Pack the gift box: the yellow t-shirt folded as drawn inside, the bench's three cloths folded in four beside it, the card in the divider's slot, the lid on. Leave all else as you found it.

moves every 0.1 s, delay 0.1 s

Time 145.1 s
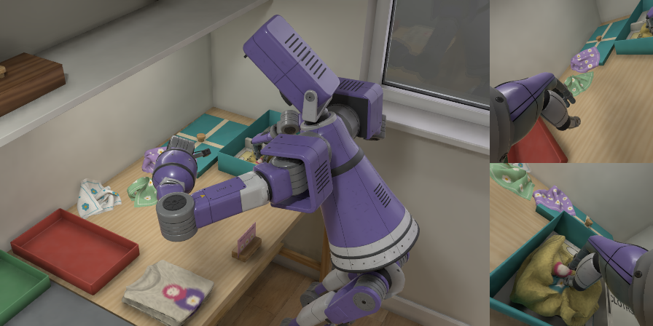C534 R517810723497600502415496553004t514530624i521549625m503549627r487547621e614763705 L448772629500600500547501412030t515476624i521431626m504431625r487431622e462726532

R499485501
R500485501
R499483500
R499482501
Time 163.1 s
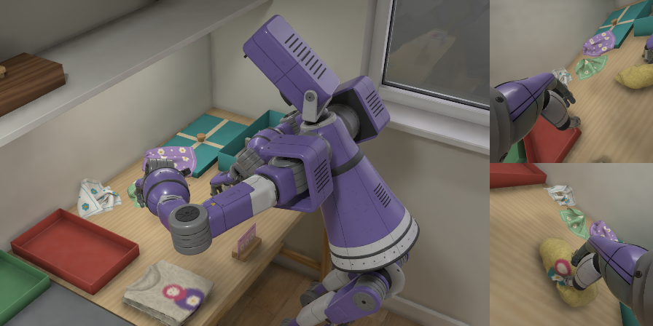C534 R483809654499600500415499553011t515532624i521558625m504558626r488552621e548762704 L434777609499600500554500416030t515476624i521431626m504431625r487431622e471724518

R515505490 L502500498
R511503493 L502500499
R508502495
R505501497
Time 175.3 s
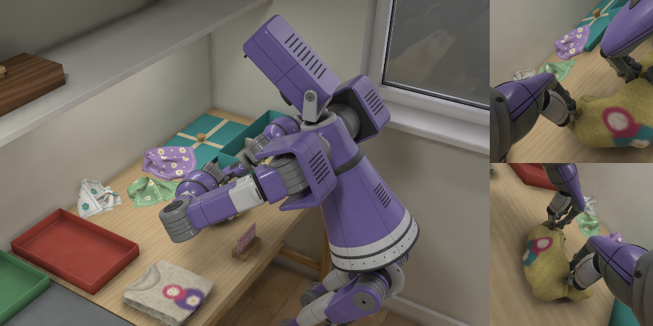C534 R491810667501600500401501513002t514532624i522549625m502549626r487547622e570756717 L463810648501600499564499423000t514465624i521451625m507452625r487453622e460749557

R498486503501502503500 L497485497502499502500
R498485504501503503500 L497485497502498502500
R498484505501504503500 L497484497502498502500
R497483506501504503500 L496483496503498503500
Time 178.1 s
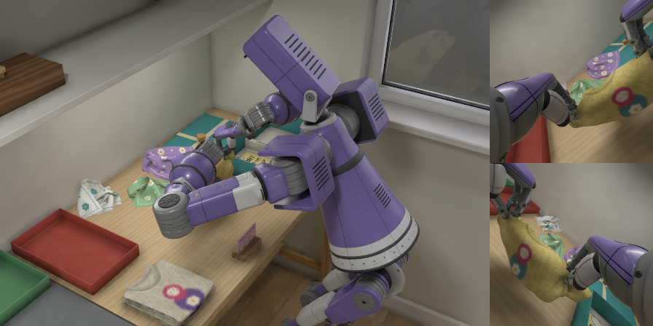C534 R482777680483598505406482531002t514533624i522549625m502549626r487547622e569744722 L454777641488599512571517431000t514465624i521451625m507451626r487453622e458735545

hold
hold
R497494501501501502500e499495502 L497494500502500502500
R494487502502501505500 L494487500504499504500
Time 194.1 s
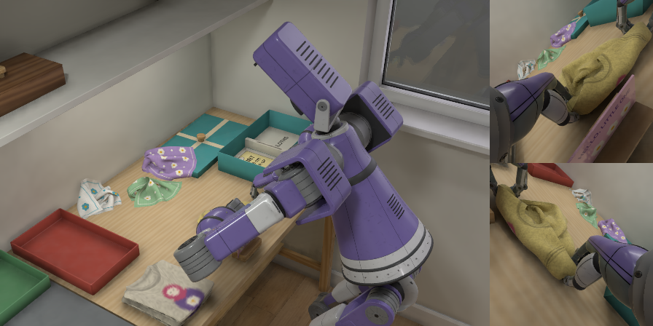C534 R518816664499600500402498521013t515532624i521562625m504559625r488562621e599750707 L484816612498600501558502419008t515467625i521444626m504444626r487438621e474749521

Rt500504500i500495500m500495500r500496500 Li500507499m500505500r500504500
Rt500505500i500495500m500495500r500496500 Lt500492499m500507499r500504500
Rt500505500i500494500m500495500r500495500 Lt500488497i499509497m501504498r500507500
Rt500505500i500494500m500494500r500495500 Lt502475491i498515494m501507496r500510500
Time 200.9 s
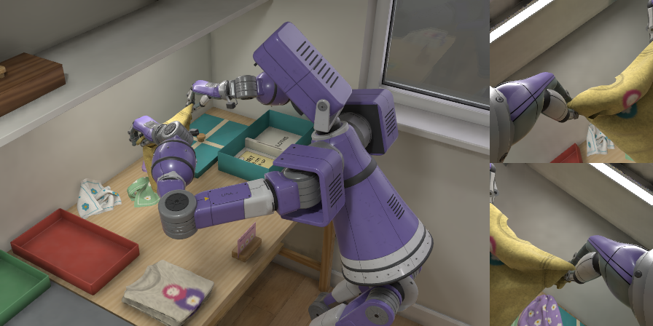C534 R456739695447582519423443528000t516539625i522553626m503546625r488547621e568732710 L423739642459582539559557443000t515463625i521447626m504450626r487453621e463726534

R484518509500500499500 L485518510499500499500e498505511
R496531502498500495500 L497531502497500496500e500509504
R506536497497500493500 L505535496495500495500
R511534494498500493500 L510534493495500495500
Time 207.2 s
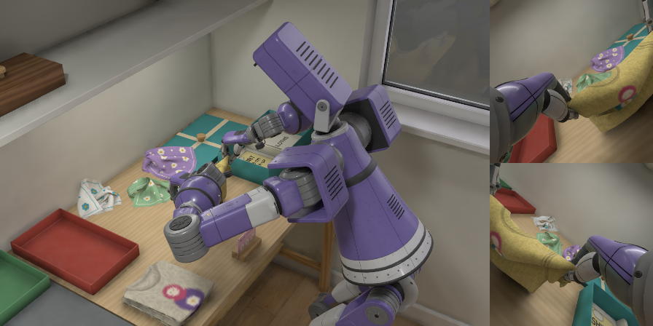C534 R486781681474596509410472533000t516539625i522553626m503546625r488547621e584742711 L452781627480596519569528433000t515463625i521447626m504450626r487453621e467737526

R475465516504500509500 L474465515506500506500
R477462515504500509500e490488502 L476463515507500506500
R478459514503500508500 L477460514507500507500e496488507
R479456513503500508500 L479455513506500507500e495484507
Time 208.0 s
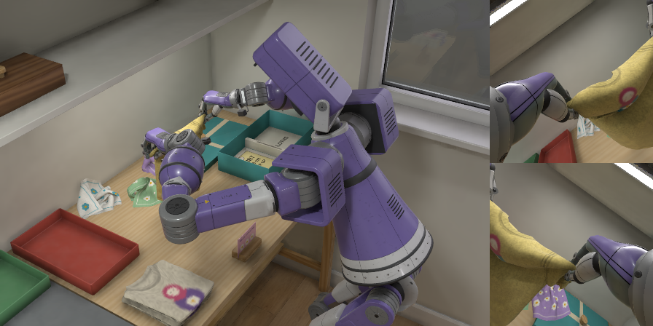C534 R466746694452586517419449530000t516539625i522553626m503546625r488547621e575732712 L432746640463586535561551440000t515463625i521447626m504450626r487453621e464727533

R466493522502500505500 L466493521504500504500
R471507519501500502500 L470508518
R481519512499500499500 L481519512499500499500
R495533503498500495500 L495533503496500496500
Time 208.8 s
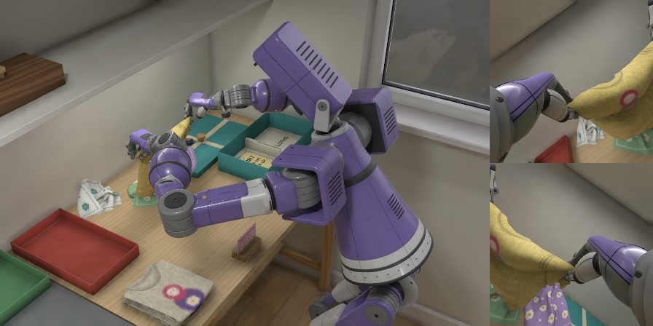C534 R455756701454587516418451530000t516539625i522553626m503546625r488547621e568736710 L421756647465587534562549439000t515463625i521447626m504450626r487453621e462731540

R530533481496500490500 L531532480493500493500
R530533481497500491500 L531533481493500493500
R528533482497500491500 L528533482493500493500e504505490
R529534482497500491500 L528534483493500493500e504506491
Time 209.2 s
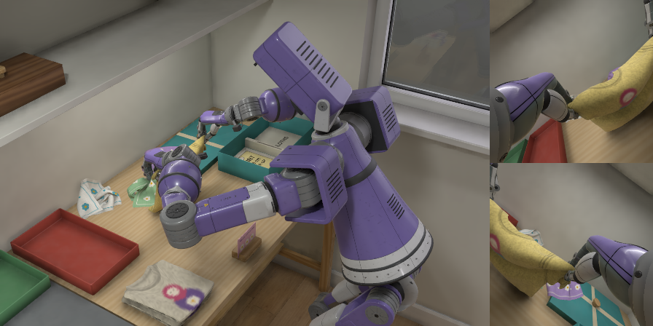C534 R466769694465593512413463532000t516539625i522553626m503546625r488547621e574740710 L432769640473593526566538435000t515463625i521447626m504450626r487453621e464735535

R528532482497500491500 L528532483494500493500e504506491
R529533481497500491500 L529533482494500493500
R528532482496500491500e509505500 L529532482494500494500
R528533482497500492500 L529533482493500494500
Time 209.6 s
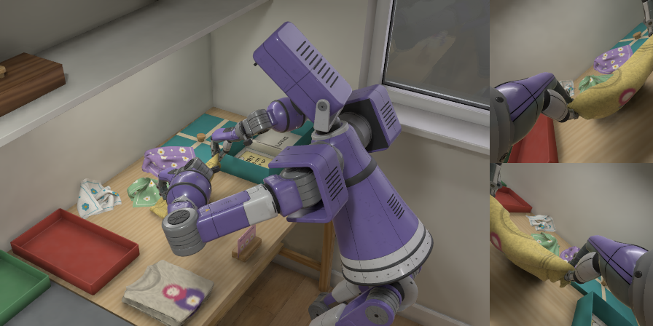C534 R480785685478597508409476533000t516539625i522553626m503546625r488547621e579744710 L446785631483597517570524432000t515463625i521447626m504450626r487453621e466738531

R528532482497500492500 L528532483494500494500
R528532482497500492500 L528533483494500493500
R528532482497500492500 L528533482494500493500e505509496
R525530483497500493500 L526529484494500494500e504507497
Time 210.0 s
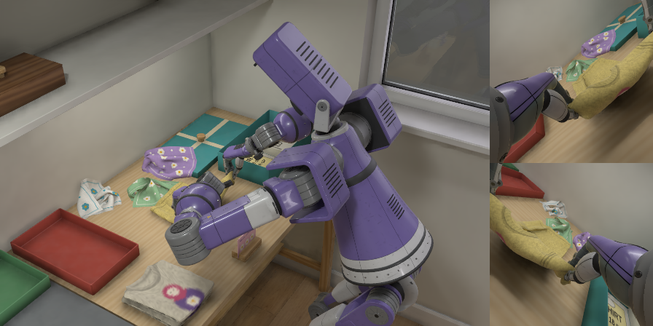C534 R492798677489599504407489534000t516539625i522553626m503546625r488547621e584747709 L458799623492599508571512431000t515463625i521447626m504450626r487453621e469743528

R522526485497500493500 L523526486495500495500e504508497
R518521489498500495500 L518522489496500496500e504508498
R512515492499500496500 L512515492497500498500
R507508496 L507508496
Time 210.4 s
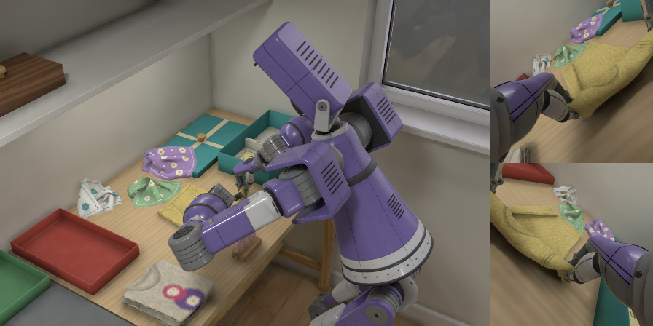C534 R502810671498600500406498535000t516539625i522553626m503546625r488547621e586751707 L468810617499600501572502430000t515463625i521448626m504450626r487453621e470746527

hold
R500501500
hold
L500500500
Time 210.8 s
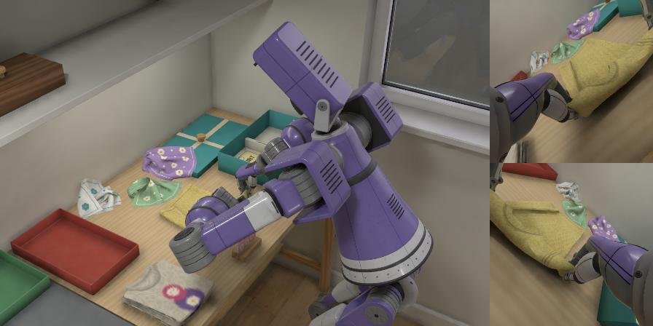C534 R504812670500600500406500535000t516539625i522553626m503546625r488547621e587752707 L470812616499600499572500430000t515463626i521448626m504450626r487453621e471747527

hold
R500499500
hold
Rt503532484i497480491m502495496r500502500 Lt504467485i498521491m500508495r500498501
Rt501514493i498496498m500506499r499511501 Lt502484493i500504498m500497498r500492501
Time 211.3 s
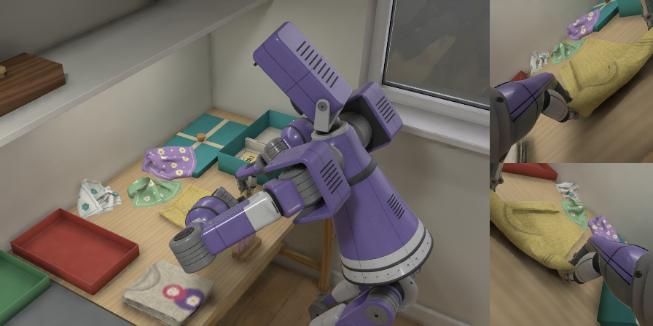C534 R504812670500600500406500534000t516539625i522553626m503546625r488547621e587752707 L470812616499600500572500430000t515463626i521448626m504450626r487453621e471747527

Rt500493498i499510499m500520502r499515501 Lt501505498i500490499m500485499r499479502
Rt499484500i500513500m500521501r500518501 Lt500513499i500483499m501479501r500484500
Rt499481500i500517499m501518500r501510499 Lt501515500i499483498m501483500r501492499
Rt499488501i500510499m501507499r501509499 Lm500493500r501494499
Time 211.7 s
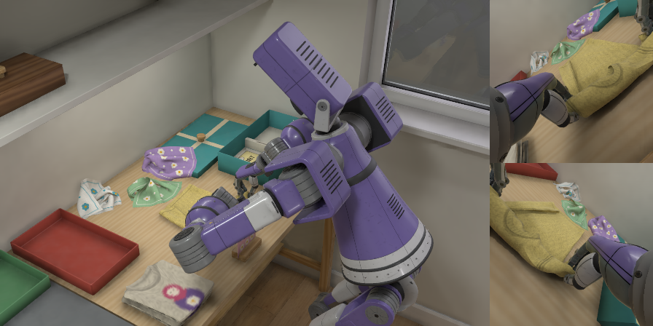C534 R504812670500600500406500534019t515531624i521564626m504566626r487564622e587752707 L470812616499600499572500430021t515470624i521436625m504433626r487435622e471747527

Rt500496500i500503499m500502500 Lt500503500i500497500
Ri500499500r500503500
Rt500501500 Lt500499500i500502500m500501500
Ri500499500 Lt500499500i500501500
hold
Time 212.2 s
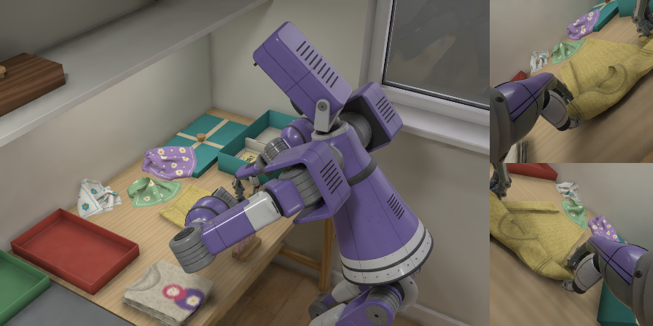C534 R504812670500600500406500535031t515524624i521569625m504570626r488570621e587752707 L470812616499600499572500430030t515476624i521431625m504431625r488430622e471747527

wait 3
R501500499 L501500499
R503501498 L503500498500500499500
R506501496 L506501496
R509501495499500499500 L509501495499500499500
R510501494 L510501493
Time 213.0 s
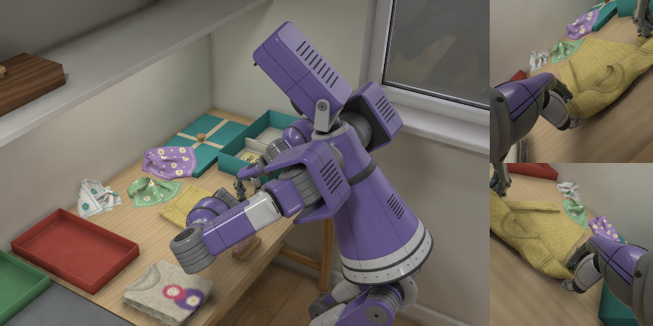C534 R505812669500600500406500535031t515524624i521569625m504570626r488570621e587752707 L471812615500600500572499430030t515476624i521431625m504431625r488430622e471747526

R511502494500500498500 L511501493499500499500
R511502493500500498500 L511502493499500499500
R511501493499500498500 L511502494499500498500
R511501493 L511502493
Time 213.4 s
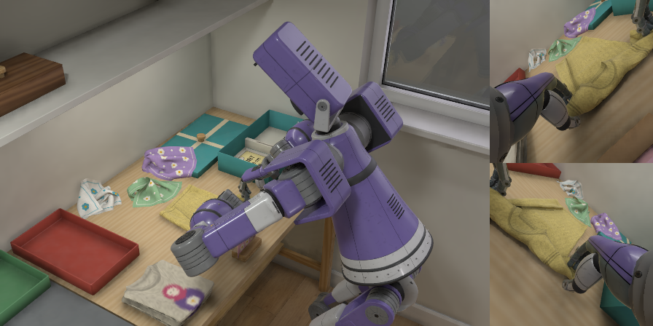C534 R510813666503600499406503534031t515524624i521569625m504570626r488570621e589753707 L476813612502600498572497430030t515476624i521430625m504431625r488430622e472748524

R511502493499500499500e502498501 L511501493499500499500
R509502494500500499500e501499501 L509501494
R506501496500500499500 L506501496499500499500
R504500497 L504501498
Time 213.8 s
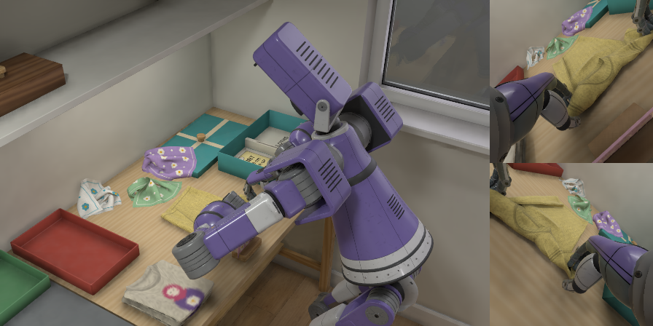C534 R514813663504600498406504535031t515524624i521569625m504570626r488570621e591752707 L480813610503600497572496430030t515476624i521430625m504431625r488430622e473748523

L502501499
hold
hold
hold
R500493500t500497500i500503500m500503500r500503500 L500492500t500503500i500497500m500496500r500497500
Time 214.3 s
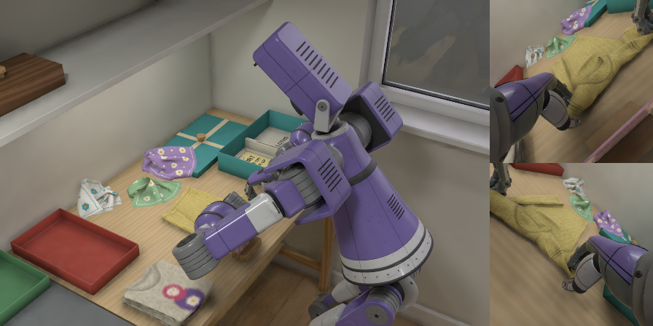C534 R515813663505600498406505535031t515524624i521569625m504570626r488570621e591752707 L481813609504600496572495430030t515476624i521430625m504431625r488430622e473749523

R499485500500499499500t500495500i500505500m500505500r500505500 L500484501499501500500t500505500i500494500m500495500r500495500e495490501
R497478500 L499478502i500495500
R495478500499499498500 L498478504499502499500i500498500
R490483497499498498500 L497483509498502498500
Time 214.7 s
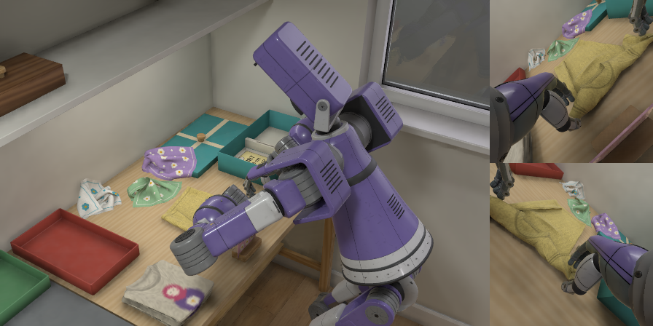C534 R514807663506600498406506534040t515520624i521574625m504574626r488574622e590750708 L481807609504600495571494430040t515480624i521425625m504426625r488426622e472745523

R483490494499497497500 L496490515498502498500
R473495488499497496500 L495495524497503497500
R465497484499497496500 L495497530497503497500
R467499484499497497500e460505490 L496500530498503497500
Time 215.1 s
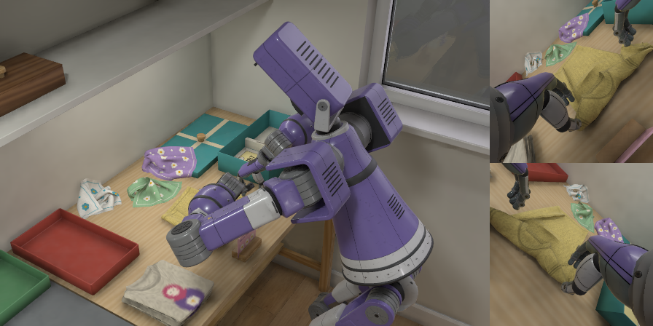C534 R508803660510599497405510531040t515519624i521574625m504575626r488575622e581750707 L479803615506600493569490428040t515481624i521425625m504426625r488425622e469744529

R474503487499498498500e470503491 L498503524498502498500
R483511491 L500511517
R489519493 L500518512
R495520497500500500500 L500520506e501508507
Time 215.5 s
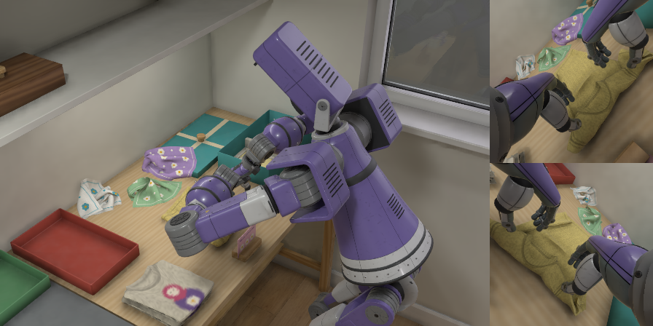C534 R496805654513599496405514528040t515519624i521574625m504575626r488575622e568753703 L478806626509599489566485426040t515481624i521425625m504426625r488425622e466746540

R498517499 L500517502
R500514500 L500513501
R500511500 L500510500
R500508500 L500508500
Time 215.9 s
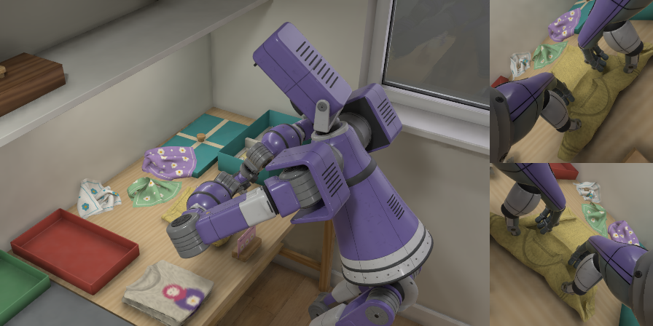C534 R495812654514599496405514527040t515519624i521574625m504575626r488575622e568757701 L478812627509599489566486426040t515481624i521425625m504426625r488425622e467749542

R500505500 L500505500
L500502500
hold
R500500500
hold
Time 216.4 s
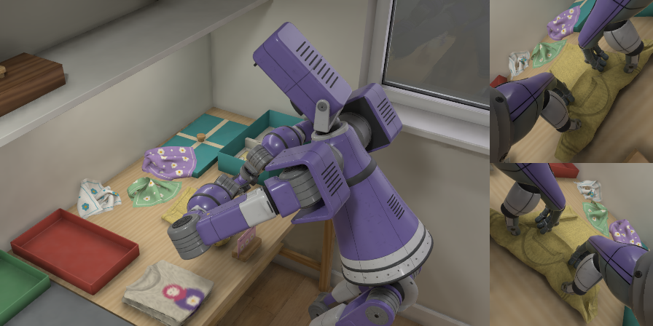C534 R495814654513599496405514527040t515519624i521574625m504575626r488575622e568758701 L478814627509599489566486426040t515481624i521425625m504426625r488425622e468750542

Rt500503500i500497500m500496500r500497500 Lt500497500i500502500m500503500r500504500
R501500500t500506500i500495500m500494500r500495500 L501500499t500495500i500505500m500505500r500506500
R502500499500500501500i500495500r500495500 L502500499501500501500t500495500
R502501499t500505500i500495500m500494500r500495500 L502501499t500496500i500505500m500505500r500506500
R502501499500500501500t500504500i500495500m500494500r500495500 L502501498t500496500i500505500m500505500r500506500
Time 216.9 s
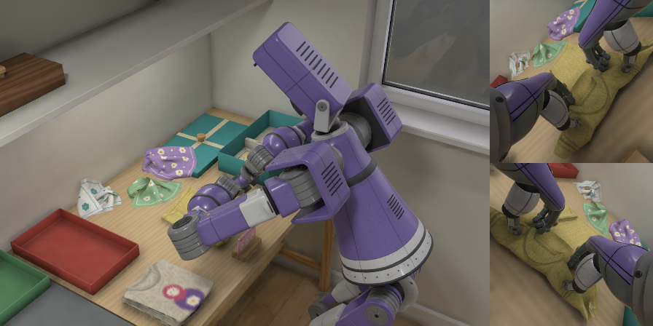C534 R496814653513599496405513528030t515525624i521569625m504569626r488570621e568758701 L479814627508599490566487426031t515476624i521430625m504430625r488431622e468751542

R502500499t500504500i500495500m500494500r500495500 Lt500496500i500505500m500505500r500506500
R503500499501500501500t500504500i500495500m500494500r500495500 L502500498501500501500t500496500i500505500m500505500r500506500
R503500499t500504500i500495500m500494500r500495500 Lt500496500i500505500m500505500r500506500
R502501499500500501500t500504500i500495500m500494500r500495500 L502500498t500496500i500505500m500505500r500506500
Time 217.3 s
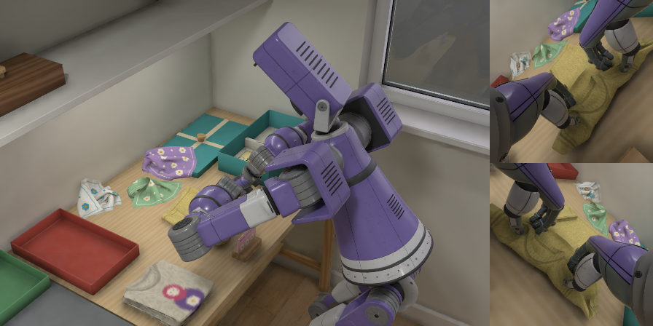C534 R497814653512599496405512528020t515528624i521564625m504562626r488564622e569758701 L479814626508599491566488426022t515472624i521435625m504436625r488438622e468751541

R502501499500500501500t500504500i500495500m500494500r500495500 L501500499501500500500t500496500i500505500m500505500r500506499
Rt500505500i500494500m500494500r500495500 L502501498t500495500i500505500m500505500r500506499
R503500499500500501500t500505500i500494500m500494499r500495500 L502501498501500501500t500495500i500505500m500505500r500506500
R503500499t500505500i500494500m500494499r500495500 Lt500495500i500505500m500505500
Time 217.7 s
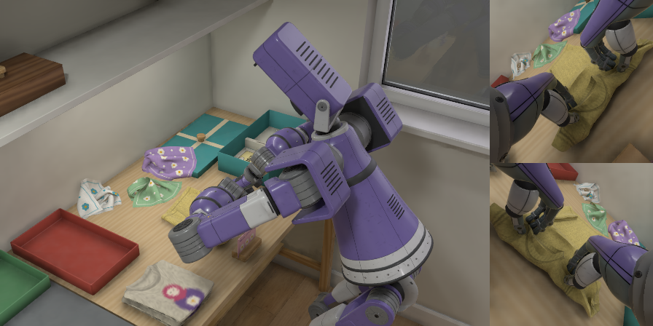C534 R497815653510599497405511528006t515534624i521557626m504554626r488557622e570759701 L480814626507599492566489426010t515467625i521442626m504443626r488446621e468751540

R503500499500500501500t500505500i500494500m500494500r500495500 L501500499t500494500i500506500m500506500r500505500
R502500500t500505500i500494499r500495500 L501500498t499494500i500506500m500506500r500505500
R502501500501500501500t500506500i500494499m500497500r500495500 L502501498501500501500t499493499i500507499m500507499
R502501499t500508499r500495500 Lt499491499i500507498m500507499
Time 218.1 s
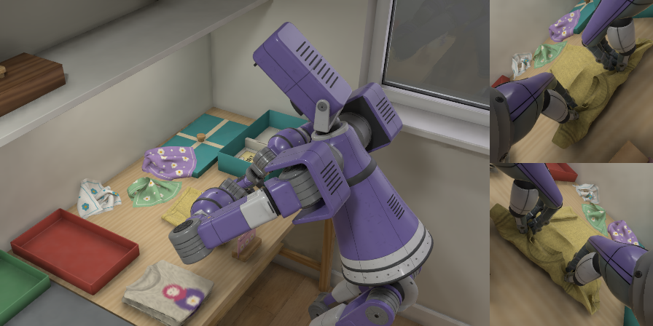C534 R498815653509600497404510528000t515537625i521552626m504549626r488551622e572759701 L480814625506600493566490426002t515464626i521447626m504447627r488452622e469752539

Rt500506499i500496499 L501500499t500489497i499507498m501505498
Rt501517494i499490497m501494497 Lt502476491i498514494m501508495
Rt503529487i498483493m501491495 Lt503465484i497521491m501511494
Rt504536481i497478490m501488493 Lt504462481i498523489m501512493
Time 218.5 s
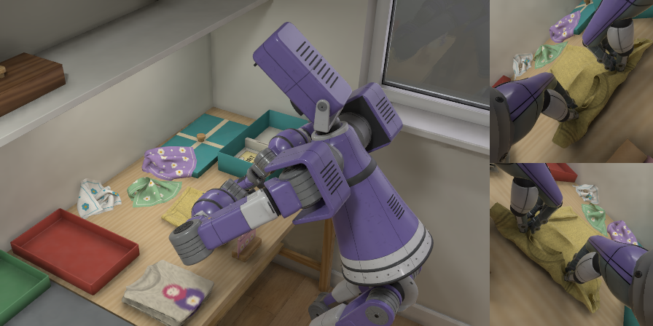C534 R499815652508600498404509528000t515538626i522551626m504548626r488547622e572759701 L481814625506600493566491426000t515463626i521448626m504450626r488453622e469752539

hold
Rt505536482
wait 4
R500496500500500501500 L501497500501500501500
R501493500500500502500e501495503 L501494500
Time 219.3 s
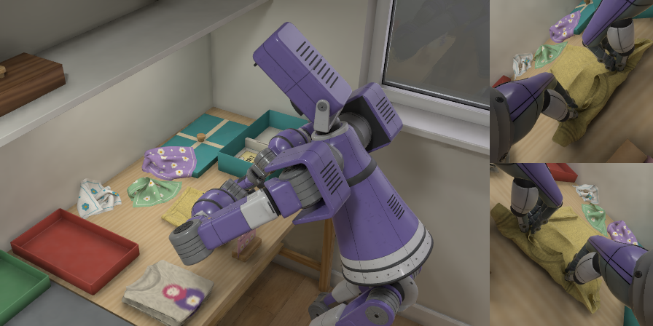C534 R499815652508600498404509528000t515539625i521550625m505548626r488547622e572759701 L481814625506600493566491426000t515461625i521447626m502453625r488453622e469752539

R501488500501500503500 L501489499502500502500
R501485500501500503500 L501486499503500502500
R501483499501500504500 L501484499503500503500
R501484499501500504500 L501484499503500503500
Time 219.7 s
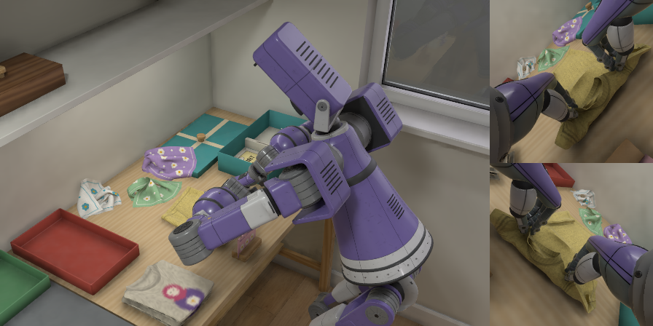C534 R499810652505600498404505528000t515539625i521550625m505548626r488547622e572757702 L481810624503600496567495426000t515461625i521447626m502453625r488453622e469751537

R501488500501500503500 L501488499502500502500
R501492500501500502500 L501492499502500501500e498494498
Le498495500
hold
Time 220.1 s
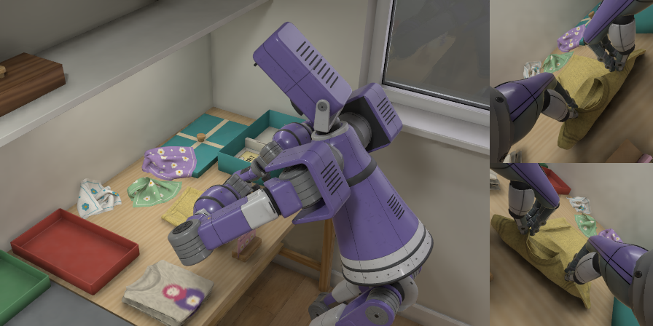C534 R499805652500600500404500528000t515539625i521550625m505547626r488547622e573756703 L482805624500600500567500425000t515461625i521447626m502453625r488453622e468749536

R500500500 L500500500
hold
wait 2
R496492503500500502500 L495493503501501501500
R491484507501499504500 L490484505503501503500
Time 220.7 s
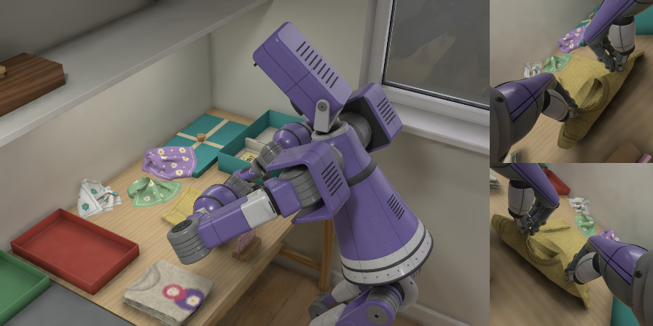C534 R499805652500600500404500528000t515539625i521550625m505547626r488547622e573756703 L482805624500600500567500425000t515461625i521447626m502453625r488453622e468749536

R486475511502498506500 L484475508505501505500
R483470513502498508500e500483508 L481470510506502505500
R480464515502498509500 L478464513507502506500
R478463515502499510500 L478463513508502506500
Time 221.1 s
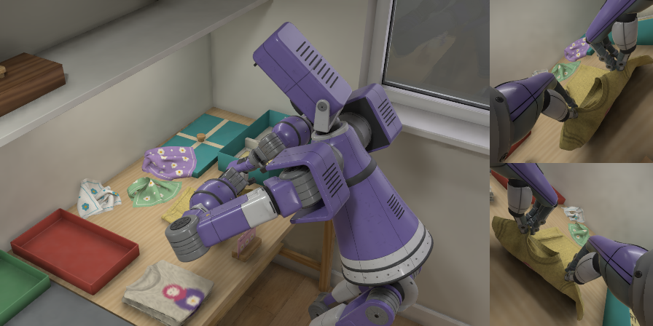C534 R494795656492600502404491526000t515539625i521550625m505547626r488547622e573752705 L475795628494600506565509424000t515461625i521447626m502453625r488453622e467745535

R478463515503499510500 L477462513508501507500
R479463515503500509500 L478463513507500507500
R478461515503500510500e495484505 L477462514507500506500e495484502
R478462514502500510500 L478463514508500506500e496485502
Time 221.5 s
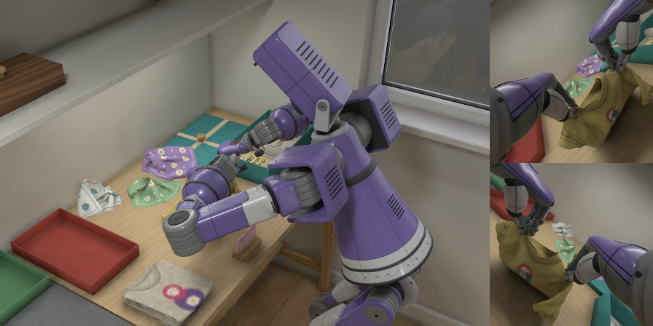C534 R485782662480598505405479524000t515539625i521550625m505547626r488547622e572746708 L467781633486598516562521425000t515461625i521447626m502453625r488453622e465739534

R478462515502500510500 L477462514508500506500e496486501
R478463515502500509500 L477462514508500507500e497488502
R478463515503500510500 L477462514508500507500
R477462514503500510500 L478463514508500506500
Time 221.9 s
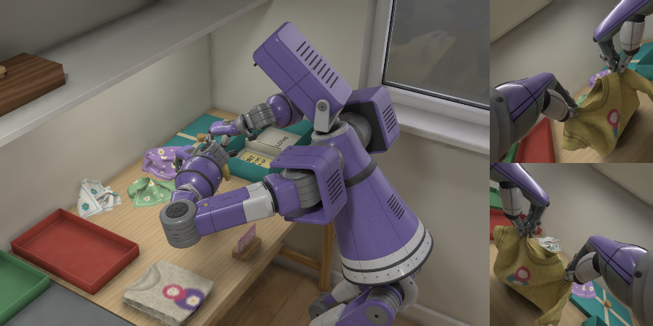C534 R476766668467594508409466523000t515539625i521550625m505547626r488547622e570739709 L457766639478594526560534428000t515461625i521447626m502453625r488453622e464733535

R478464514503500510500 L478464513508500506500
R478463515502500510500 L477463514508500507500
R477465515502500510500 L476464514508500507500e497490507
R475465516502500510500e491489499 L475466515507500506500e496490508
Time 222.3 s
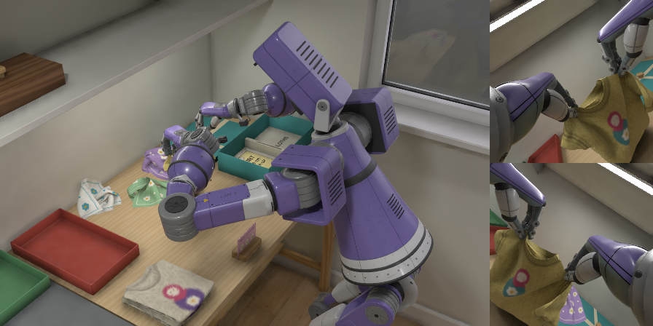C534 R465748675453587511415451521000t515538625i521550625m505547626r488547622e567736709 L446748646468587537556549433000t515461625i521447626m502453625r488453622e463729537

R476470516502500508500 L476470515506500505500t505465483e497492510
R478474515502500506500 L478474514505500504500e498494511
R482481512502500505500 L481480512504500503500e498495509
R486486509501500504500 L486486509503500503500e498497507
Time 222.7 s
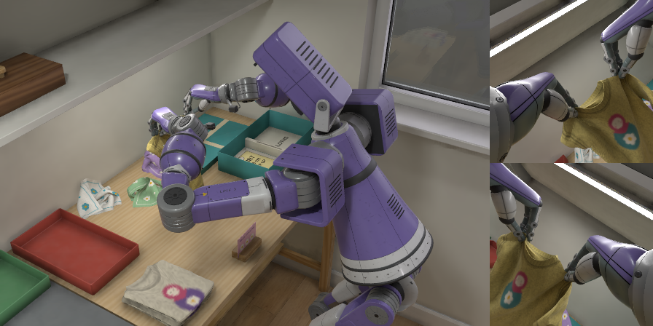C534 R454735681443581514421442520000t515538625i521550625m505547626r488547622e563731709 L436735652462581545552558437000t515460625i521447627m502453625r488453622e461726541

R493494505 L492494504e499499503
hold
L500499500501500500500
R500501499
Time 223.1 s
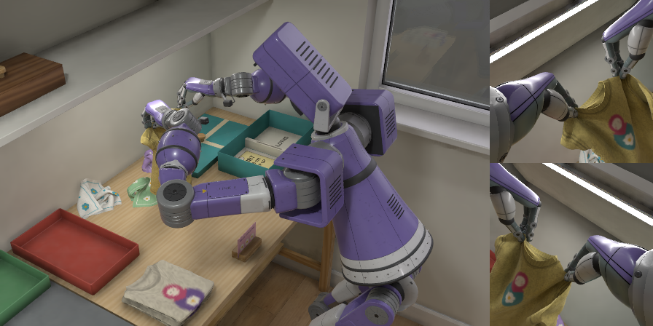C534 R450731684441579514423439519000t515538625i521550625m505547626r488547622e561730708 L432731655460579547550561439000t515460625i521446627m502453625r488453622e461724543

hold
hold
hold
hold
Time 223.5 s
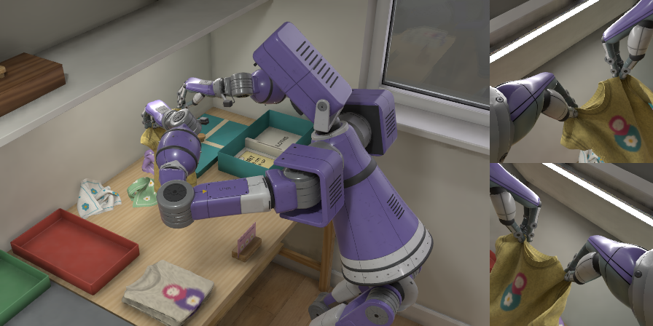C534 R450731684441579514423439519000t515538625i521550625m505547626r488547622e561730708 L432731655460579547550562439000t515460625i521446627m502453625r488453622e461725543

hold
hold
hold
hold
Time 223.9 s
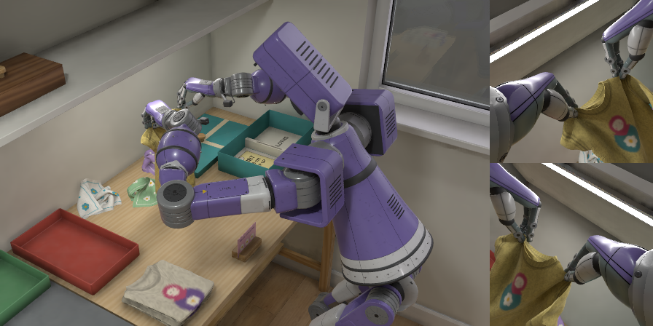C534 R450731684441579514423439519000t515538625i521550625m505547626r488547622e561730708 L432731655460579547550562439000t515460625i521446627m502453625r488453622e461725543

hold
hold
hold
hold
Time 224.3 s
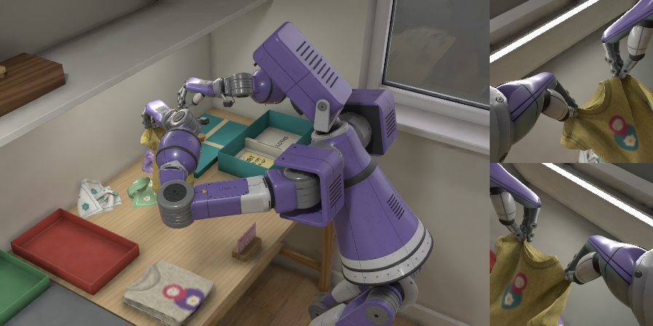C534 R450731684441579514423439519000t515538625i521550625m505547626r488547622e561730708 L432731655460579547550562439000t515460625i521446627m502453625r488453622e461725543

hold
hold
hold
hold
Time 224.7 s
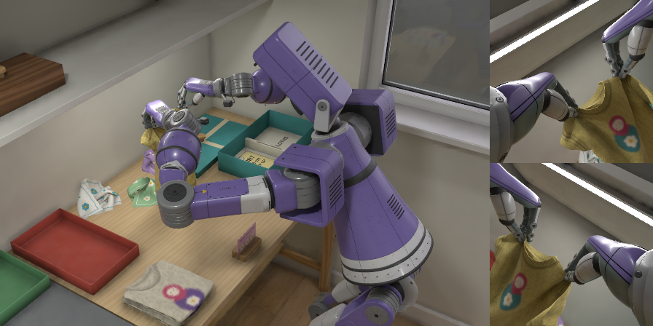C534 R450731684441579514423439519000t515538625i521550625m505547626r488547622e561730708 L432731655460579547550562439000t515460625i521446627m502453625r488453622e461725543

hold
hold
hold
hold
